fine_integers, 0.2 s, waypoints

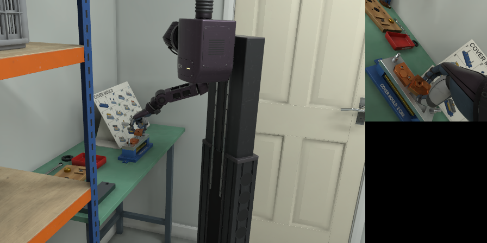R 142 -397 112, 3 -8 -100, 86 -50 6, 33, tips 12 17 104, 20 62 105, 5 62 106, -8 36 47, -18 35 43. Base. Camera 741 1111 663, -47 -83 -30, -88 48 4
14201,-39691,11160,26560,15210,-244,3291,1171,1687,10412,1954,6232,10509,512,6245,10561,-816,3579,4713,-1841,3473,4325,0,0,0

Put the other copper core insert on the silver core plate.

13604,-40816,10827,27843,13457,-164,1835,1269,3488,9947,1884,5313,10320,454,5317,10204,-822,3592,4690,-1816,3475,4325,9,11,0
